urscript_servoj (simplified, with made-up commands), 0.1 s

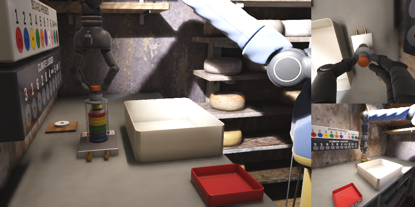R joints 3 128 -5 101 -81 36 160, 526 -729 1065, -1 0 -100, 52 -86 0, 34, tips 0 -29 176, 15 27 178, -15 27 178. Torso joints 497. Base. Camera 1162 -108 1222, -82 -52 -24, -53 85 -1
servoj([0.0483, 2.2288, -0.0797, 1.7651, -1.4151, 0.6314, 2.8002])
rq_move(198)
set_thumb([0.000, -0.029, 0.176])
set_index([0.015, 0.027, 0.178])
set_middle([-0.015, 0.027, 0.178])
set_torso([0.497])
set_base([0.000, 0.000, 0.0000])

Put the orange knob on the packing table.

servoj([0.0498, 2.2282, -0.0804, 1.7653, -1.4143, 0.6325, 2.7938])
rq_move(204)
set_thumb([0.000, -0.026, 0.176])
set_index([0.015, 0.024, 0.178])
set_middle([-0.015, 0.024, 0.178])
set_base([0.000, 0.000, -0.0002])
